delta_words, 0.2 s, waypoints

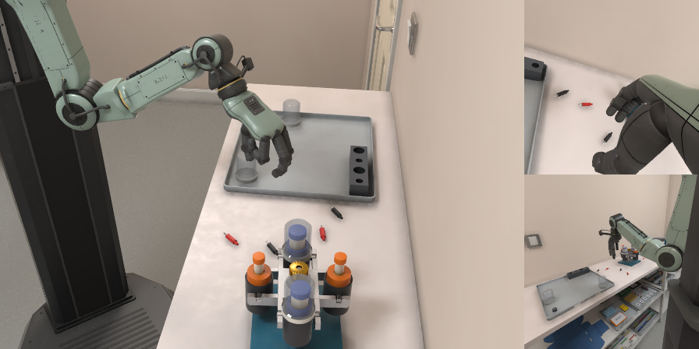R 7 715 1042, 0 100 -1, 77 -1 -64, 64, tips 20 14 148, 30 97 150, 8 97 149, -13 49 79. Base. Camera 883, 0 58 81, 100 0 0

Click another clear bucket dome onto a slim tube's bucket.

R left 13 down 18 away 48 tipaway 1 ccw 2 close 1t500500500i501500500m500500500r500500500 B500500500
